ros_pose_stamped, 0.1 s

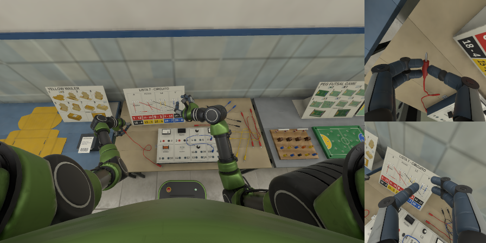R 536 8 403, 83 39 -40, 53 -77 35, 23, tips 0 -21 145, 12 19 146, -12 20 146. L 505 413 79, 0 -1 -100, 66 -75 1, 6, tips 0 12 128, 12 -12 130, -12 -11 130. Base. Head 0 62. Camera 96 1 1004, 47 0 -88, 0 -100 0
right_pose: {position: {x: 0.5356, y: 0.0075, z: 0.4031}, orientation: {x: -0.766, y: -0.337, z: -0.548, w: 0.014}}
right_gripper: {position: 0.0232}
right_thumb: {thumb_x: 0.0000, thumb_y: -0.0207, thumb_z: 0.1451}
right_index: {index_x: 0.0115, index_y: 0.0195, index_z: 0.1463}
right_middle: {middle_x: -0.0115, middle_y: 0.0197, middle_z: 0.1461}
left_pose: {position: {x: 0.5046, y: 0.4127, z: 0.0788}, orientation: {x: 0.936, y: 0.353, z: 0.000, w: 0.003}}
left_gripper: {position: 0.0063}
left_thumb: {thumb_x: 0.0000, thumb_y: 0.0119, thumb_z: 0.1284}
left_index: {index_x: 0.0115, index_y: -0.0117, index_z: 0.1297}
left_middle: {middle_x: -0.0115, middle_y: -0.0113, middle_z: 0.1297}
base: {forward: 0.0000, left: 0.0000, turn_left: 0.000}
head: {pan: 0.000, tilt: 1.082}

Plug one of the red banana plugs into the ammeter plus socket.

right_pose: {position: {x: 0.5355, y: 0.0073, z: 0.4031}, orientation: {x: -0.766, y: -0.337, z: -0.548, w: 0.014}}
right_gripper: {position: 0.0229}
right_thumb: {thumb_x: 0.0000, thumb_y: -0.0207, thumb_z: 0.1450}
right_index: {index_x: 0.0115, index_y: 0.0196, index_z: 0.1463}
right_middle: {middle_x: -0.0115, middle_y: 0.0198, middle_z: 0.1460}
left_pose: {position: {x: 0.4945, y: 0.4380, z: 0.1192}, orientation: {x: 0.923, y: 0.386, z: 0.000, w: 0.003}}
left_gripper: {position: 0.0000}
left_thumb: {thumb_x: 0.0000, thumb_y: 0.0074, thumb_z: 0.1255}
left_index: {index_x: 0.0115, index_y: -0.0076, index_z: 0.1278}
left_middle: {middle_x: -0.0115, middle_y: -0.0070, middle_z: 0.1277}
